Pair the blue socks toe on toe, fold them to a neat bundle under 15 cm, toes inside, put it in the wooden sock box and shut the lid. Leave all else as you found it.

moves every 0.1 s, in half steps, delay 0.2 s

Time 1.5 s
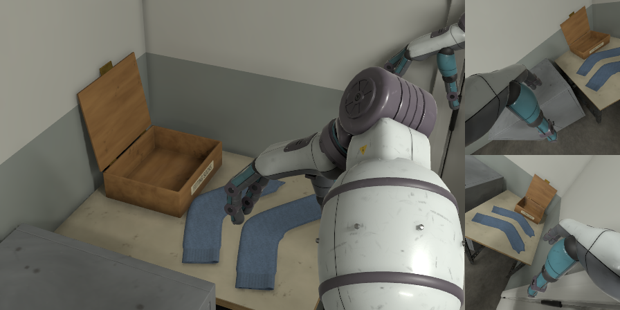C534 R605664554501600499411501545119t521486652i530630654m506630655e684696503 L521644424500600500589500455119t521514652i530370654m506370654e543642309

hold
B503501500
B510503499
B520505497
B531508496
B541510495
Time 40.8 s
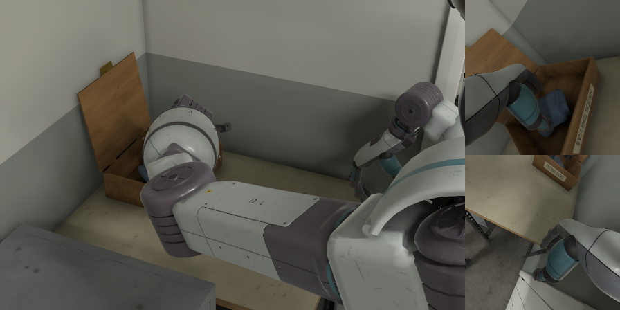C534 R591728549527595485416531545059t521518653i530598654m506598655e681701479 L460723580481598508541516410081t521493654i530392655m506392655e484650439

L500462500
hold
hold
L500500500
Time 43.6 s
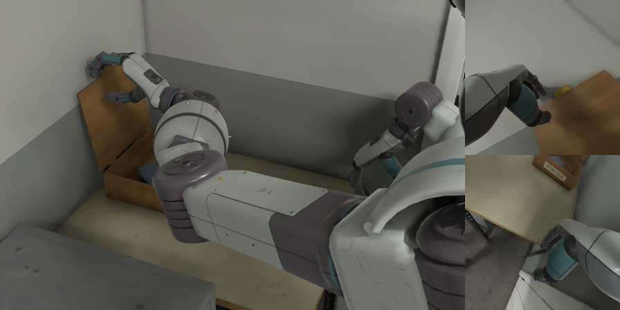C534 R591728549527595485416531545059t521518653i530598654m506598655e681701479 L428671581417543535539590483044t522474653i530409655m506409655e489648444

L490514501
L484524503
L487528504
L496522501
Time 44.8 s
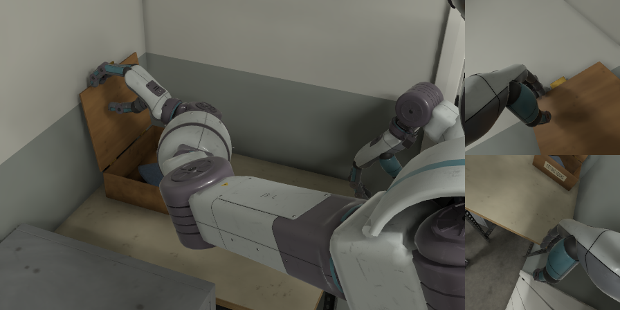C534 R591728549527595485416531545059t521518653i530598654m506598655e681701479 L429677579416542535538591484047t522474653i530409655m506405655e491652443

L545506483m500509498e489508485
L543508484i500502499e491510484
L542510482m501509498e491514484
L541506483i500501500m501510498
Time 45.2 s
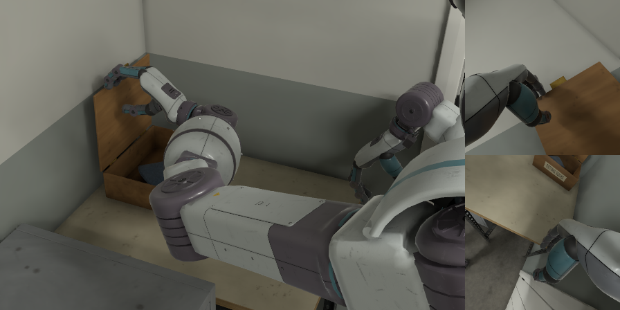C534 R591728549527595486416531545059t521518653i530598654m506598655e681701479 L438676576416541535538591484046t522474653i530410655m505406655e487654439

L536488486m500510497
L526474489i500499500m500509498
L513474496m500502500
L506488498m500495501
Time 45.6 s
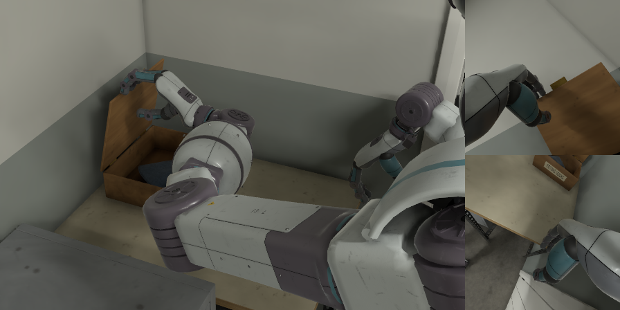C534 R591728549527595485416531545059t521518653i530598654m506598655e681701479 L447676572416542535538591484042t522474653i530411655m506413653e485656436

Lm500494501
Lm500495501
L502502499
L513514494498506494500t500499500
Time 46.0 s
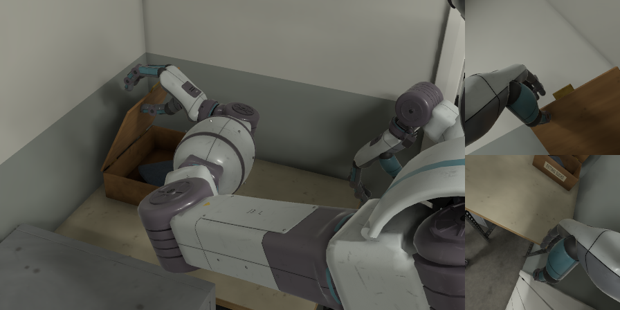C534 R591728549527595486416531545059t521518653i530598654m506598655e681701479 L449673571416542535539591484044t522475653i530410654m506412654e484656435

L526526489494514487500
L532538489493518484500e474512464
L535542493492520482500e477510468
L542550499490520482500e485514473
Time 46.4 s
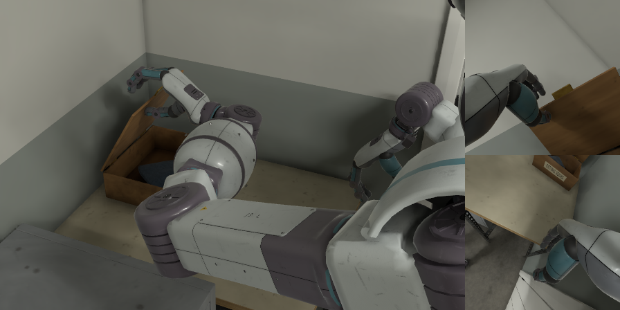C534 R591728549527595485416531545059t521518653i530598654m506598655e681701479 L452676570420546538542589480044t522474653i530410654m506410654e482657432

L546550506488520483500e493516479
L547552510491518484500e503516489
L549546514492516488500e507514496
L552542519492514490500e514514504
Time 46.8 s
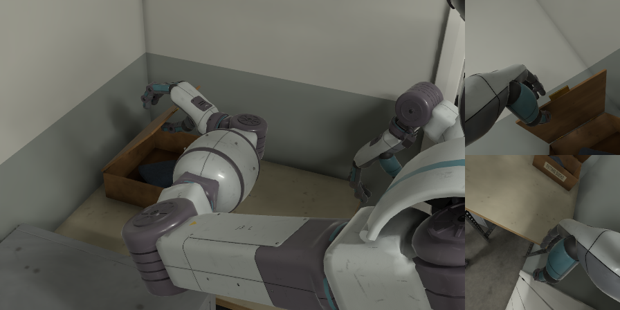C534 R591728549527595485416531545059t521518653i530598654m506598655e681701479 L461686570432558544549581468044t522474653i530410654m506410654e479660427

L553538521495512491500e516514510
L550534519498510494500e518512511
L549538515497510497500e522518510
L541542510497508499500e528534501
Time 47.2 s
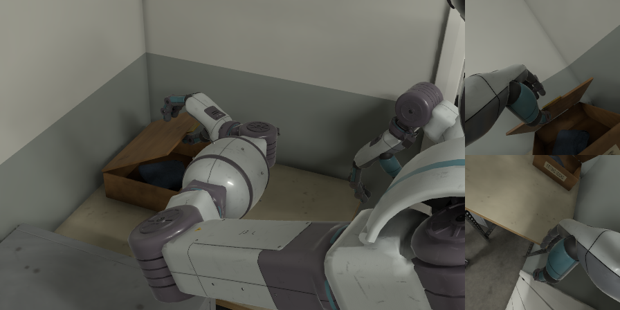C534 R591728549527595486416531545059t521518653i530598654m506598655e681701479 L472695574441565548551576459044t521474653i530410654m506410654e481663428

L532546500e531548492
L522548497e527542491
L518542496502502499500e520526496
L511536496
